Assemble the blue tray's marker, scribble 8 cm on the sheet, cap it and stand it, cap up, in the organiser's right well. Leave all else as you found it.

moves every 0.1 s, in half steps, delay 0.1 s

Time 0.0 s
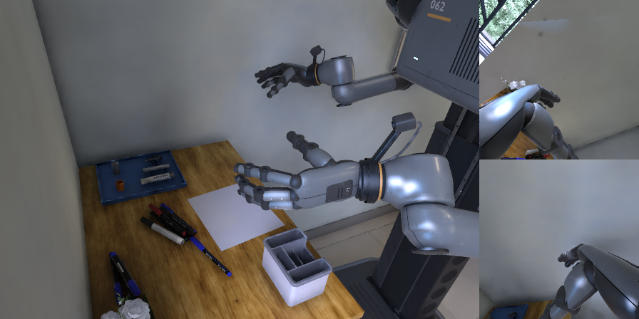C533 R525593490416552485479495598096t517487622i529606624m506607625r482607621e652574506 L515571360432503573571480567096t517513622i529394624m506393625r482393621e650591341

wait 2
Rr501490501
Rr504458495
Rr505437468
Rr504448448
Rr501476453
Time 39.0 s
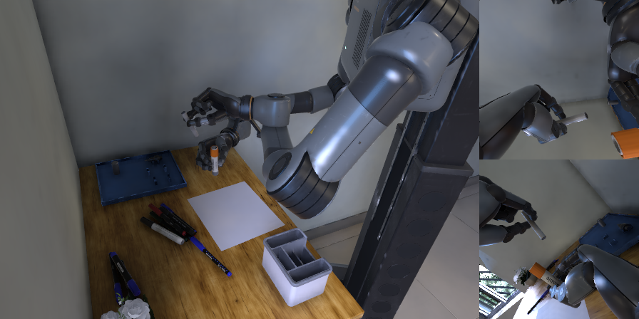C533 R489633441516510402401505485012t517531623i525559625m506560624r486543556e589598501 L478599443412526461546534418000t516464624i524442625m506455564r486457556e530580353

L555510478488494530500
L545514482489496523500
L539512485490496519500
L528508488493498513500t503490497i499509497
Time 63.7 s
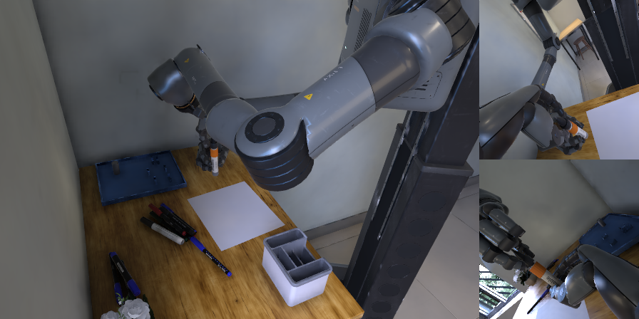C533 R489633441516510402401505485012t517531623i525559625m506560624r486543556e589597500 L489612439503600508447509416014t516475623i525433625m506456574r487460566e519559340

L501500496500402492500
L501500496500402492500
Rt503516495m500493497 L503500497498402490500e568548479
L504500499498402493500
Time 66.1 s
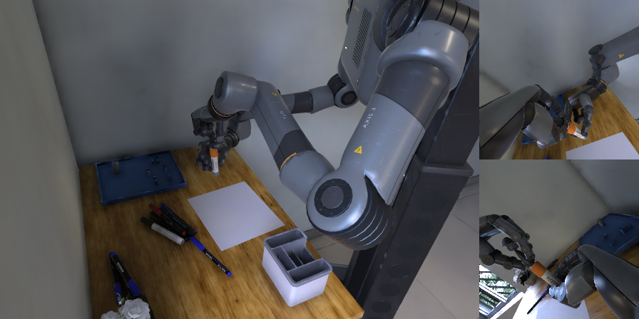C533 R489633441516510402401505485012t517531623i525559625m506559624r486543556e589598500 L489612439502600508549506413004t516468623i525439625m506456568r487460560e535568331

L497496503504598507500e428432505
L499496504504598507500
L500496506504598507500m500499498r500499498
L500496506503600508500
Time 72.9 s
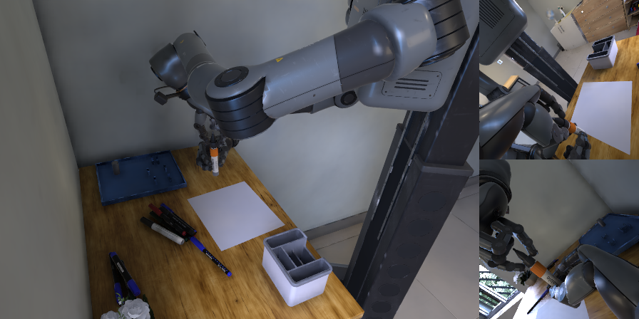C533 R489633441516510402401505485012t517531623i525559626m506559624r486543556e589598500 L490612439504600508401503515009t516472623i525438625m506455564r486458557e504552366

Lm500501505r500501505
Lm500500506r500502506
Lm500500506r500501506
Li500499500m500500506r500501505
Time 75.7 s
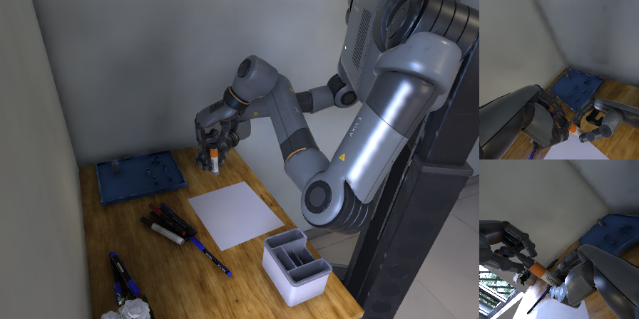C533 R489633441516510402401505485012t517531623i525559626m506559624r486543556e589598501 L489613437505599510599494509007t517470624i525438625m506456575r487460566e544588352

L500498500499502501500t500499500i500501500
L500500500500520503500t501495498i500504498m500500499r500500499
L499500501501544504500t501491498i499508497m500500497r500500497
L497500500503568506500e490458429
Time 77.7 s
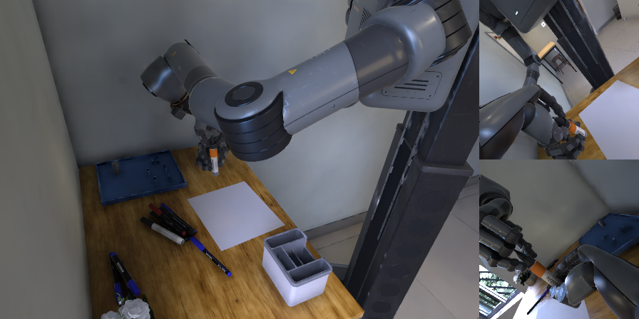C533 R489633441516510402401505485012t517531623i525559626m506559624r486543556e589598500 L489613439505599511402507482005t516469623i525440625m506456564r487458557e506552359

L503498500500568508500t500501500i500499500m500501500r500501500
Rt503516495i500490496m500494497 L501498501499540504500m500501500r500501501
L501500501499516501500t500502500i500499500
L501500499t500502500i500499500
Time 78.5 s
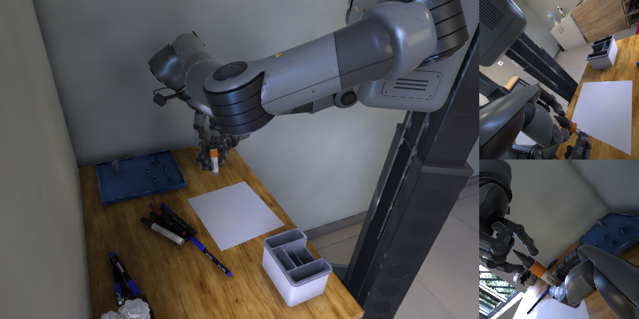C533 R489633441516510402401505485012t517531623i525559625m506559624r486543556e589598500 L489613439505599509401504515013t516475624i525434625m506456566r487459559e503550366

Lm500500506r500501505
Lm500500505r500500504
L500500500500484497500m500500504
L497500500500462494500
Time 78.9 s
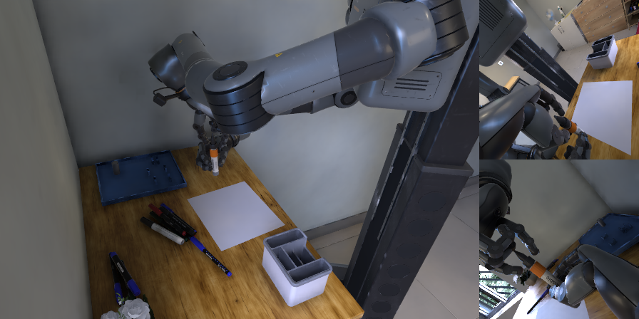C533 R489633441516510402401505485012t517531623i525559625m506559624r486543556e589598500 L490613439505599509401504514014t516475624i525432625m506456573r487460566e503550365

L497500497498438493500r500500501
L497500497496416490500e523508436
L497500497496404490500
L497500497496402490500
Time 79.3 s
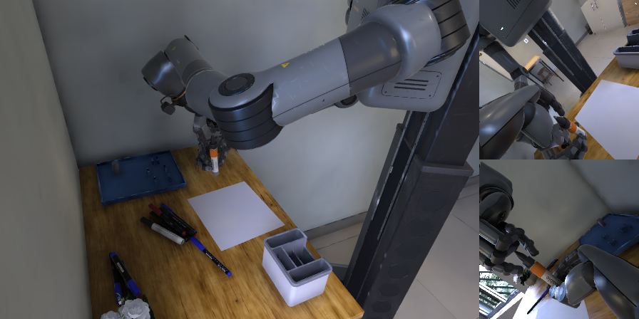C533 R489633441516510402401505485012t517531623i525559625m506559624r486543556e589598501 L489613439505599509412509454014t516475624i525432625m506456575r487460567e508552353

L497498497497402489500
L499500496497402489500e547496423
L499500496496404490500
L499500496496406490500
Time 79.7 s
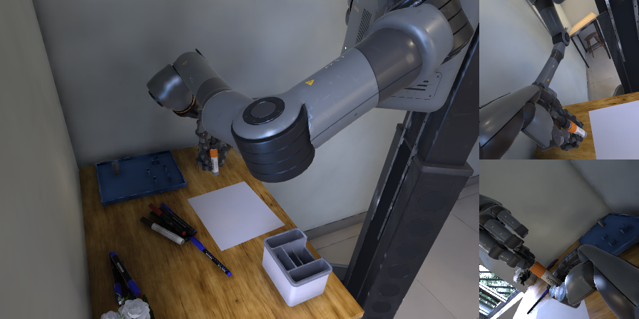C533 R489633441516510402401505485012t517531623i525559625m506559624r486543556e589598500 L488613438506599509459511410014t516475624i525432625m506456575r487460567e517551336

L500500497497410492500
L503500497498412493500
Rt501516495m500495498 L504500499497412492500
L504500499497408492500
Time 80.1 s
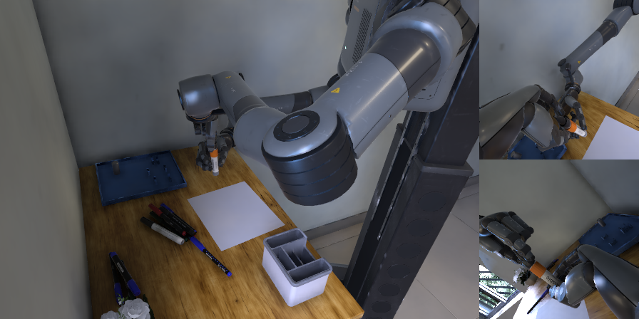C533 R489633441516510402401505485012t517531623i525559625m506559624r486543556e589598500 L488613437507599510534507406014t516475624i525432625m506456575r487460567e527555328

L503500500496404493500
L501500499494402492500
L501500499494400492500
L503500500494400492500
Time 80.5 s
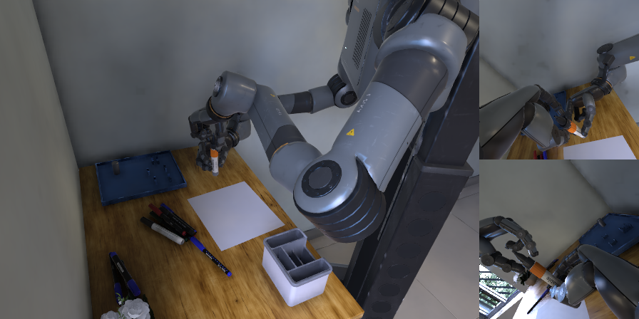C533 R489633441516510402401505485012t517531623i525559625m506560624r486543556e589598500 L488613437507599511583500444014t516475624i525432625m506456575r487460567e538573335

L504500499493408493500t500495500i499505500
L504500499493426493500
L503500500496450496500t500495500i499505500
L500502500496476499500t500495500i499506500
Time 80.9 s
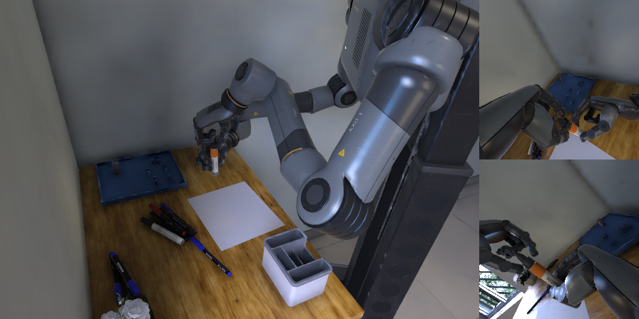C533 R489633441516510402401505485012t517531623i525559625m506560624r486543556e589598501 L489613437506599512600494506007t516471624i525437625m506456575r487460567e541585349

L500500500497492500500t500495500i499506500
L501500499t501500500i500502500
L500500500500508500500t501496498i500504498r500500499
L500500500500530503500t501491497i499508496m500500497r500500497
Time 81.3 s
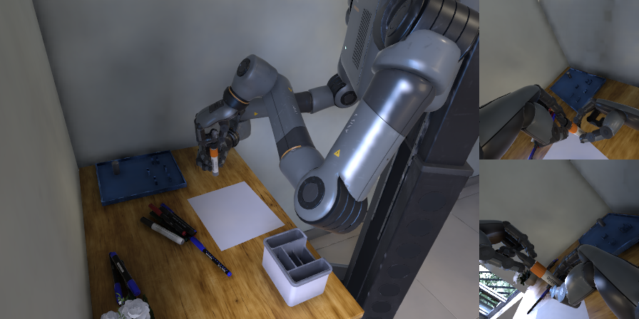C533 R489633441516510402401505485012t517531623i525559625m506560624r486543556e589598501 L489613437505599511599494509006t516470624i525439626m506456575r487460567e540585350

L497500500503554506500t501489497i499509497
L497500500506576508500m500500497r500500497e492448425
L497500500506592508500t502491498m500500497r500500497
L499498501506598511500m500500497r500500497
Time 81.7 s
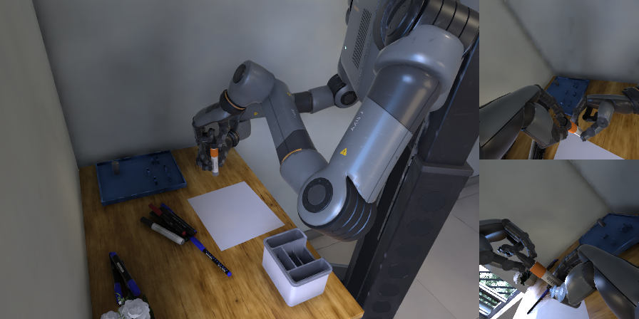C533 R489633441516510402401505485012t516531623i525559625m506560624r486543556e589598500 L489613437506599510593498464004t516469623i525440625m506456571r487460563e538575336

L499498504507598510500m500500497r500500497
L499498504507600510500
L499498504507596510500m500500497r500499497
L497498503506590508500
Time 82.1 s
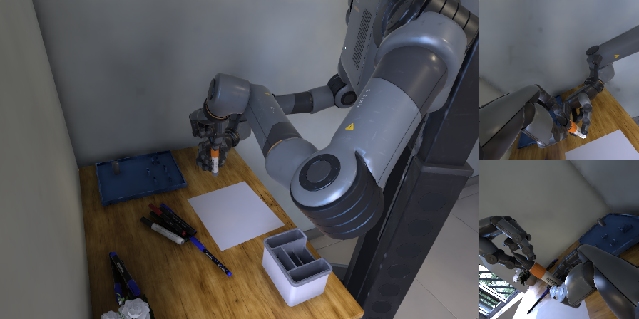C533 R489633441516510402401505485012t516531623i525559625m506560624r486543556e589598500 L489613438505599510536507407004t516469623i525440625m506456568r487459560e528556328

L497498503504586507500
L497498503504588507500i499509497m500500497r500499498
L501498504506590508500
Rt503516495 L503498506506594508500
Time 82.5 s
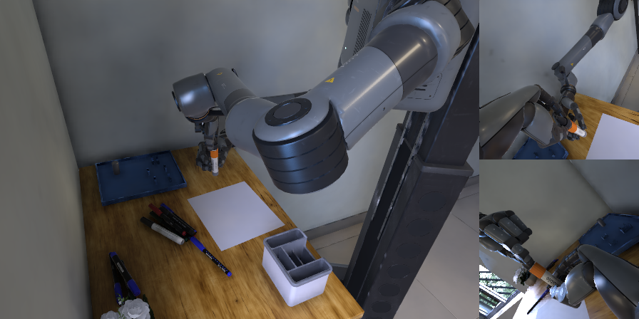C533 R489633441516510402401505485012t516531623i525559625m506560624r486543556e589598500 L488613438505599510471511405004t516469623i525440625m506456564r487458557e517548335

L504498504506596508500m500499499r500499499
L504498504506600508500
L504498504504600510500
L504498504503600511500
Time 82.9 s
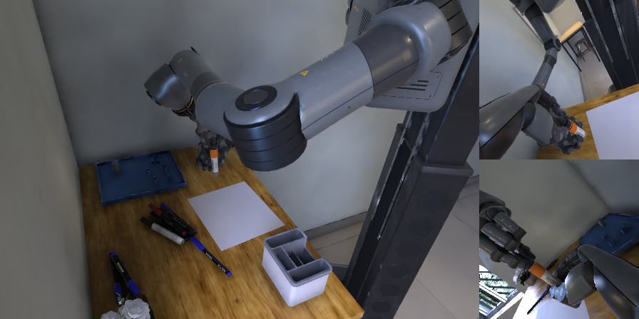C533 R489633441516510402401505485012t517531623i525559625m506560624r486543556e589598500 L489613439506599511419511442004t516469623i525440625m506455563r486457556e508550351

L503500503503598511500t501493498i499507497e466488581
L503500500503584508500t501497499i500503499
L503498500500564506500t500501500i500499500
L503498500499538504500i500499500
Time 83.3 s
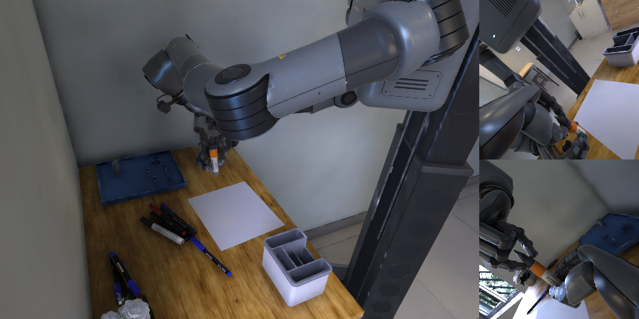C533 R489633441516510402401505485012t517531623i525560625m506559624r486543556e589598500 L489613439506599510401505509006t516469623i525439625m506455563r486457556e503549364

Lt500502500i500499500
Lt500502500i500498500
L500500500500500500500t500505500i500495500m500500501r500500501
Li500494500m500501505r500501505
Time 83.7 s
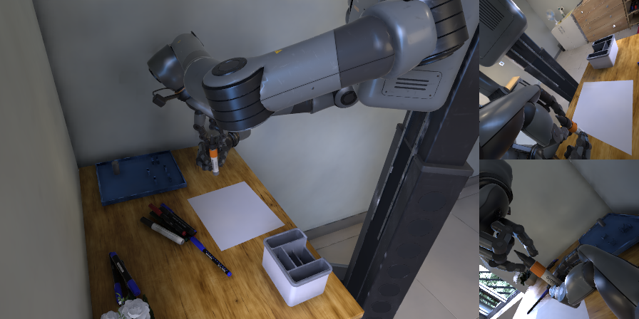C533 R489633441516510402401505485012t517531623i525559625m506559624r486543556e589598500 L489613439506599510401504515009t516471623i525437625m506455563r486457556e502548366

Lm500502507
Li500498500m500501507r500501505
Lt501500500m500500506r500501505
Li500501500m500499505r500501505
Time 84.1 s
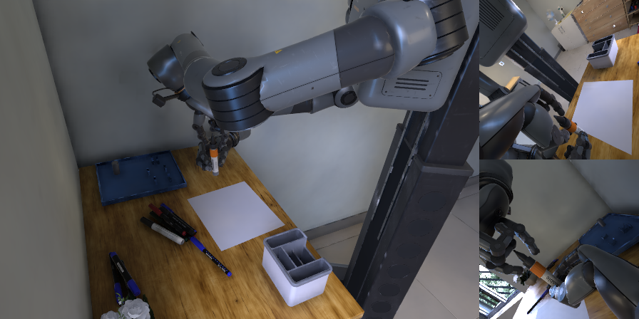C533 R489633441516510402401505485012t517531623i525559625m506559624r486543556e589598500 L489613439506599510401504515014t516475623i525432625m506457571r487458562e502548366

L500500500500482497500r500501504
L499500499497460494500
L497500497497436492500e513504455
L496500499496414490500
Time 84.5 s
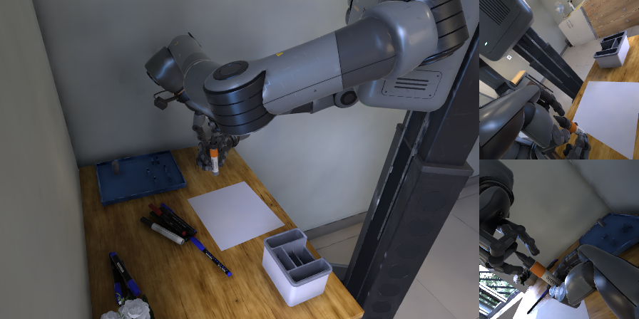C533 R489633441516510402401505485012t517531623i525559625m506559624r486543556e589598500 L489613439506599510400507494014t517475623i525432625m506456575r487460566e504549360

L494500497496404490500
L497500497496402490500
L499498496496402490500e541494417
L499500496496402490500
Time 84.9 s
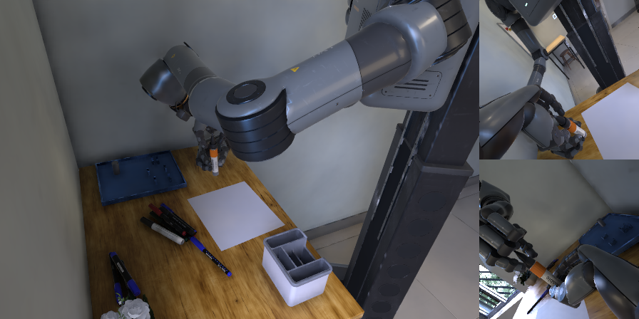C533 R489633441516510402401505485012t517531623i525559625m506559624r486543556e589598500 L488613439506599510436511424014t517475623i525433625m506456575r487460566e512550344

L499500496496404490500
L500500497496408490500
L501500499497412492500e549512453
L503500497497414492500e556538462
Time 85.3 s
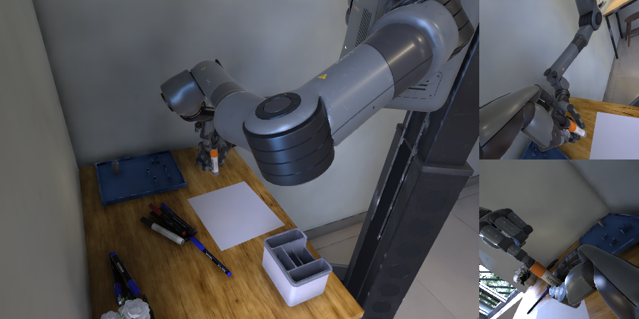C533 R489633441516510402401505485012t517531623i525559625m506559624r486543556e589598500 L488613438507599509493509401014t517475623i525433625m506456575r487460566e521549331

L503500497497414492500
L503500497496408493500
L503500500496404493500
L501500499494402492500
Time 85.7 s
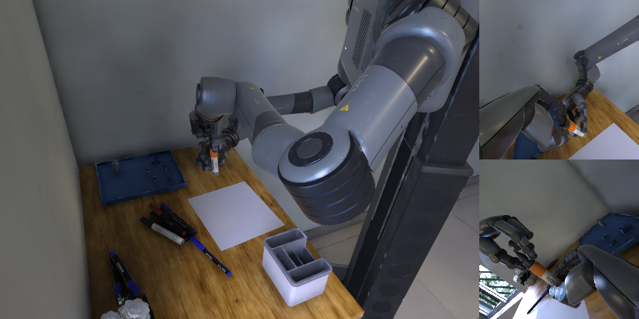C533 R489633441516510402401505485012t517531623i525559625m506559624r486543556e589598501 L488613437507599510557504418014t517475623i525433625m506456575r487460566e533564329

L501500499494400492500
L501500499494400492500
L503500500493408493500t500496500i500505500
L503500500493426493500i500506500
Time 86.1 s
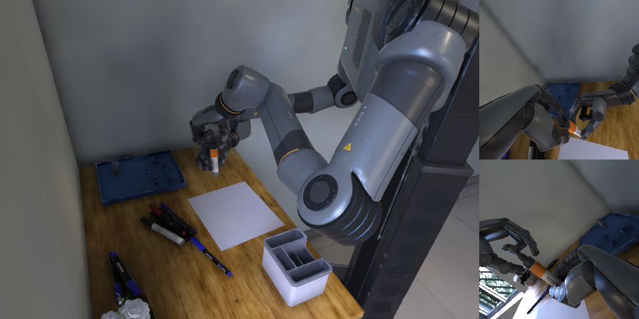C533 R489633441516510402401505485012t517531623i525559625m506559624r486543556e589598501 L489613437507599512599495486013t517474623i525433625m506456575r487460566e539581343

L503500500496450496500t500496500i500506500
L501500499496474499500t500496500i500506499
L501500499497492500500i500506499
Lt500499500i500504499
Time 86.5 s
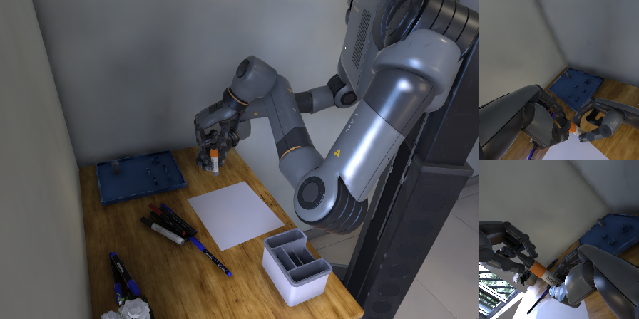C533 R489633441516510402401505485012t517531623i525559625m506559624r486543556e589598501 L489613437506599511599493510007t517471624i525439625m506456575r487460566e540585350

L500500500500510500500t501495498i500506498m500500498r500500498
L499500501500530503500t501491497i499509497m500500497r500500497
L497498500503552506500i499508497
L497498500506578508500t501491498i499509497m500500497r500500497e493446424
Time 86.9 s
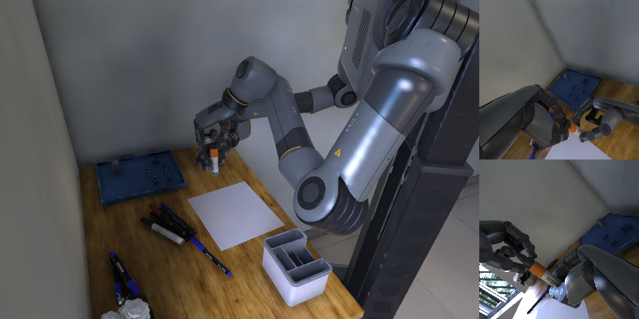C533 R489633441516510402401505485012t517531623i525559625m506560624r486543556e589598501 L489613437506599510600494494005t517470623i525440625m506456572r487460564e540582344

Rt501517495 L497498500507596510500m500500497r500500497
L499498501507600510500m500500497
L499498504507600510500m500500497r500500497
L499498504507596510500e447404465
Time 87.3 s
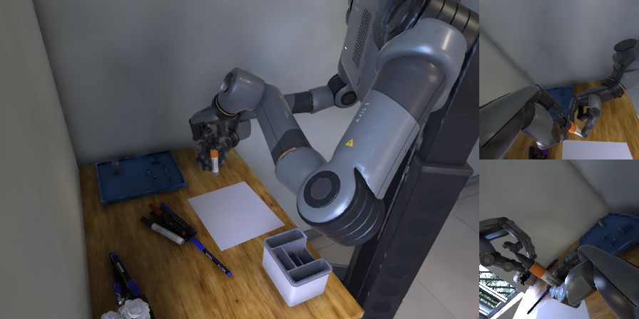C533 R489633441516510402401505485012t516531623i525559625m506560624r486543556e589598500 L489613437507599510572502431005t516470623i525441625m506456569r487460561e534566330

L497498503507590510500m500500497r500499497
L496498501507574507500
L499496501504554504500m500500497r500499498
L500496503503530503500
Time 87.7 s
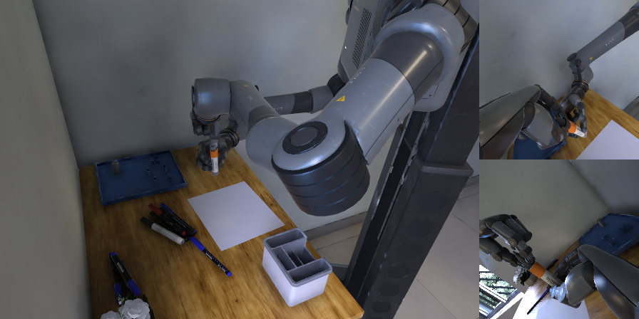C533 R489633441516510402401505485012t516531623i525559625m506560624r486543556e589598500 L488613438506599510516509402005t516470623i525441625m506456565r487459558e523550329

hold
Lt502492499i500507498m500499499r500499499
Lt502495499i500505499m500499500r500499500
Lt501496499i499504499m500500502r500500502
